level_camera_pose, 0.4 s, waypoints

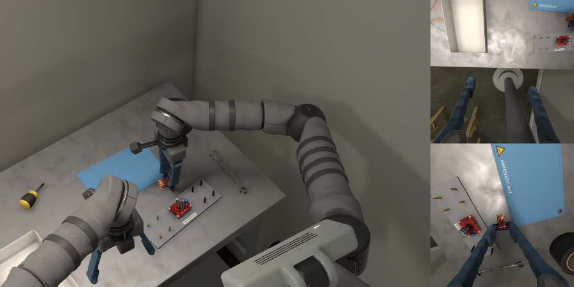R -36 1488 1048, 0 100 0, -50 0 87, 33. L -127 1311 685, 0 100 0, 85 0 53, 124. Camera 1542, 5 79 61, 100 -6 0
R491872512500600500450500587033 L468828421500600500585500553124

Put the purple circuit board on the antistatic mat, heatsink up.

R494873514500600500451500587033
